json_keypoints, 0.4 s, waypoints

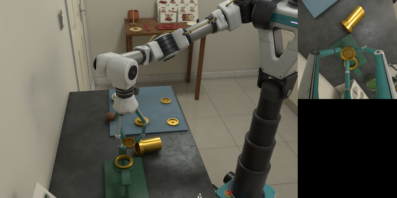R 668 -154 145, -1 0 -100, 0 100 0, 48, tips 0 -28 199, 27 16 199, -27 16 199. Base. Camera 1084 532 831, -51 -68 -53, -80 60 0
{"arm": {"points": [669.2, -154.2, 265.3, 667.5, -187.9, 145.2, 667.5, -119.8, 145.4], "thumb": [0.0, -27.8, 198.8], "index": [27.3, 16.3, 198.9], "middle": [-27.4, 16.3, 199.1]}, "base": [0.0, 0.0, 0.000]}

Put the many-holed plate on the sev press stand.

{"arm": {"points": [719.3, -106.1, 265.3, 719.2, -132.6, 145.2, 719.2, -79.4, 145.3], "thumb": [0.0, -14.8, 195.8], "index": [9.5, 6.7, 193.9], "middle": [-8.6, 6.0, 194.1]}, "base": [0.1, -0.3, 0.001]}
